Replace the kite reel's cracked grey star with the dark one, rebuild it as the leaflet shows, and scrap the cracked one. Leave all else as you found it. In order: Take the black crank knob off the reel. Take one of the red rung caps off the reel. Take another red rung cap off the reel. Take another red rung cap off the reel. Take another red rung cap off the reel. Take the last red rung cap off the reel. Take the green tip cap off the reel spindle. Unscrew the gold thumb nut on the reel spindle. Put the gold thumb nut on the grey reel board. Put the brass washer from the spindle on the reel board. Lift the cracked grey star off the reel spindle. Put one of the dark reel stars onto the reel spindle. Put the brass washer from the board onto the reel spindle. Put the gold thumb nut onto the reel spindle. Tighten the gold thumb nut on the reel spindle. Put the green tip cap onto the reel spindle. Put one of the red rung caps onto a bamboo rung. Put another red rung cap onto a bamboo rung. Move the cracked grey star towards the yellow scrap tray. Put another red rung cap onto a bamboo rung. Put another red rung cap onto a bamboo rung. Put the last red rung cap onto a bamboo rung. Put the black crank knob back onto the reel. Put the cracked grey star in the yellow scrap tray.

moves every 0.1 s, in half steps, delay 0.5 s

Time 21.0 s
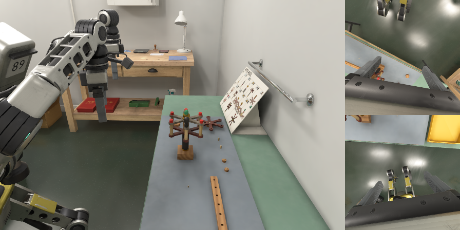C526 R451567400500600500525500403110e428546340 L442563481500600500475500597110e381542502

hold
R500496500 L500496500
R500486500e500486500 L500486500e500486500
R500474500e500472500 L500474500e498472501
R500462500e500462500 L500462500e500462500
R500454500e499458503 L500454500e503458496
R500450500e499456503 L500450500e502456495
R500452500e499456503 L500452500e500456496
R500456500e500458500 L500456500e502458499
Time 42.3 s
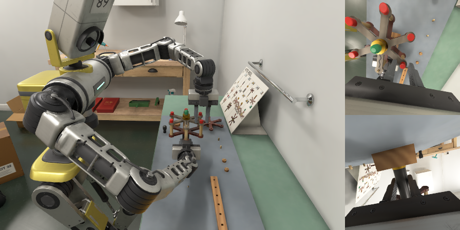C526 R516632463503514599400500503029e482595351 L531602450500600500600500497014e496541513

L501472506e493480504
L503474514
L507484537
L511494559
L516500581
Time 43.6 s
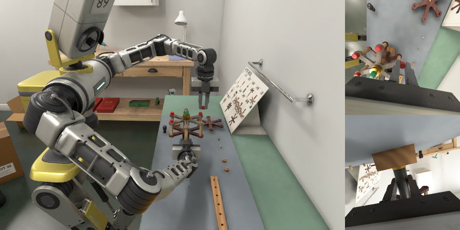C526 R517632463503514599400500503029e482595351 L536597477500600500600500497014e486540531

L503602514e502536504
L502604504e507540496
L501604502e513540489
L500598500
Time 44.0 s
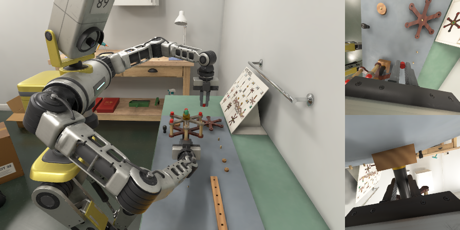C526 R517632463503514599400500503029e482595351 L539607495500600500600500497014e482547538

L500586500
L500562500
L500540500
L500528500
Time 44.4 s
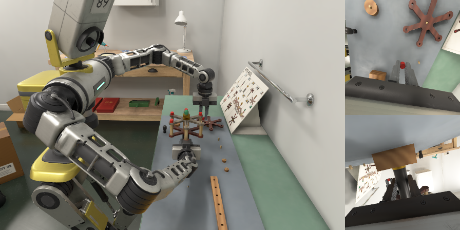C526 R517632463503514599400500503029e482595351 L540629498500600501600500497014e484556537

L500520500
L500512500
hold
L500500500
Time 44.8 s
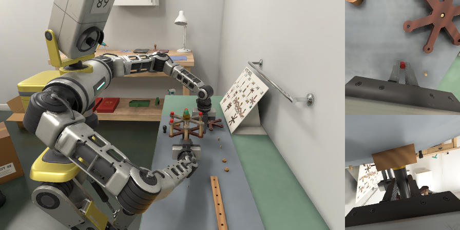C526 R517632463503514599400500503029e482595351 L540645498500600501600500497014e485562535

hold
L500500500500500500519
hold
hold
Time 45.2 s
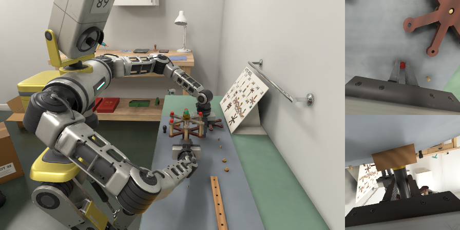C526 R517632463503514599400500503029e482595351 L540649498500600501600500497014e486564535

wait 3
L500496500
L500482500
L500462500
L500434500e493464512
L500412500e489456514
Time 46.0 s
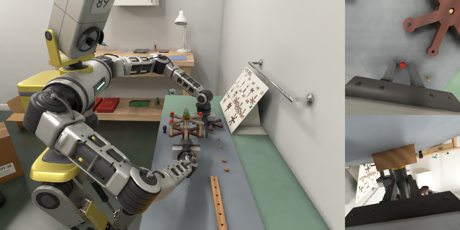C526 R517632463503514599400500503029e482595351 L540649498500600501600500497033e486564535

L500400500e488454512
L499396498e489456510
L498394496e488458508
L497394490e494458501
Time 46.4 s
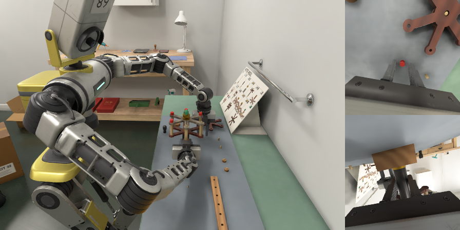C526 R517632463503514599400500503029e482595351 L540644498500600501600500497033e485560536

L492404475e497462495
L490414456e505462484
L483434435e515468472
L478454419e521474465
